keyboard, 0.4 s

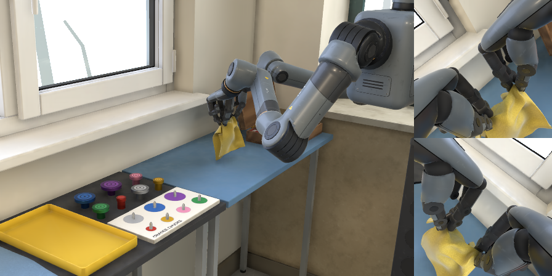R 103 477 1764, -9 99 -13, -97 -5 25, 0, tips 16 40 123, 24 53 126, 6 46 122, -14 43 56. L 67 474 1698, 7 99 14, 67 6 -74, 0, tips 16 -38 124, 24 -51 125, 6 -51 123, -14 -43 57. Base. Camera 618, 1 30 95, 100 -3 0

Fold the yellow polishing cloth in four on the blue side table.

R> a8 r25 w22 e1 L> a9 r26 w24 e1
